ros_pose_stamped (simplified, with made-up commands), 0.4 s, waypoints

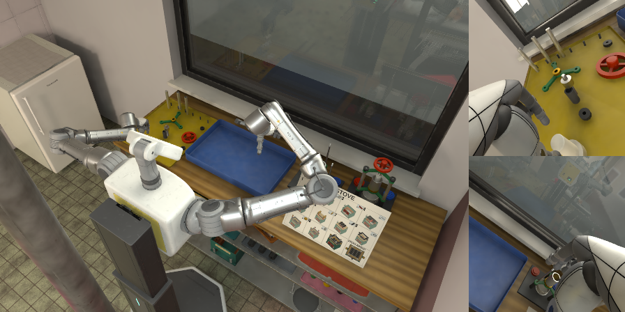R 533 -177 1255, 0 0 -100, 100 0 0, 104, tips 9 -10 133, 25 112 135, 6 113 135, -11 113 131. L 515 582 895, 0 0 -100, -92 -39 0, 25, tips 14 -22 134, 16 -80 135, 7 -47 81, -11 -44 71. Base. Camera -465 -718 2407, 55 39 -74, 57 -82 -1
right_pose: {position: {x: 0.5331, y: -0.1766, z: 1.2548}, orientation: {x: -0.707, y: -0.707, z: 0.001, w: 0.000}}
right_gripper: {position: 0.1037}
right_thumb: {thumb_x: 0.0088, thumb_y: -0.0100, thumb_z: 0.1331}
right_index: {index_x: 0.0249, index_y: 0.1123, index_z: 0.1349}
right_middle: {middle_x: 0.0065, middle_y: 0.1127, middle_z: 0.1353}
right_ring: {ring_x: -0.0113, ring_y: 0.1131, ring_z: 0.1313}
left_pose: {position: {x: 0.5147, y: 0.5815, z: 0.8951}, orientation: {x: -0.834, y: 0.551, z: -0.001, w: 0.001}}
left_gripper: {position: 0.0253}
left_thumb: {thumb_x: 0.0138, thumb_y: -0.0218, thumb_z: 0.1340}
left_index: {index_x: 0.0165, index_y: -0.0797, index_z: 0.1353}
left_middle: {middle_x: 0.0067, middle_y: -0.0469, middle_z: 0.0805}
left_ring: {ring_x: -0.0107, ring_y: -0.0438, ring_z: 0.0709}
base: {forward: 0.0000, left: 0.0000, turn_left: 0.000}

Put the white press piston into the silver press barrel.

right_pose: {position: {x: 0.5331, y: -0.1766, z: 1.2547}, orientation: {x: -0.707, y: -0.707, z: 0.000, w: 0.000}}
right_thumb: {thumb_x: 0.0088, thumb_y: -0.0099, thumb_z: 0.1331}
right_middle: {middle_x: 0.0065, middle_y: 0.1127, middle_z: 0.1354}
right_ring: {ring_x: -0.0114, ring_y: 0.1130, ring_z: 0.1314}
left_pose: {position: {x: 0.5137, y: 0.5839, z: 0.8700}, orientation: {x: -0.831, y: 0.556, z: -0.001, w: -0.002}}
left_gripper: {position: 0.0227}
left_thumb: {thumb_x: 0.0143, thumb_y: -0.0248, thumb_z: 0.1340}
left_index: {index_x: 0.0165, index_y: -0.0772, index_z: 0.1353}
left_middle: {middle_x: 0.0066, middle_y: -0.0472, middle_z: 0.0799}
left_ring: {ring_x: -0.0107, ring_y: -0.0438, ring_z: 0.0704}
base: {forward: 0.0004, left: 0.0006, turn_left: 0.001}
